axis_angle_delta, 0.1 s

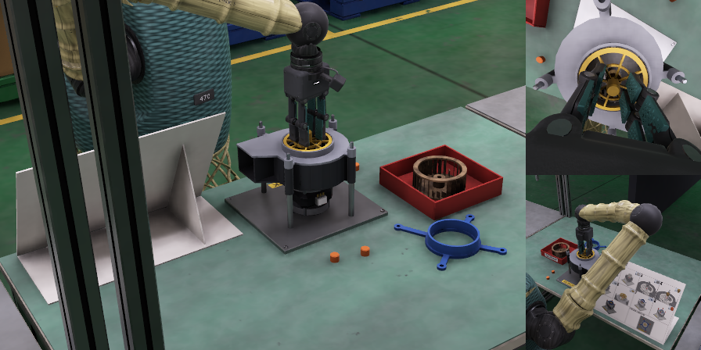R 623 -45 188, 0 0 -100, -1 -100 0, 32. Base. Camera 1816 -1129 987, -68 55 -49, 65 76 -4

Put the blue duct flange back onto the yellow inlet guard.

position: 0.0 0.0 0.6; rotation: -0.95 0.31 -0.08 0.1
base: 0.0 0.0 0.0
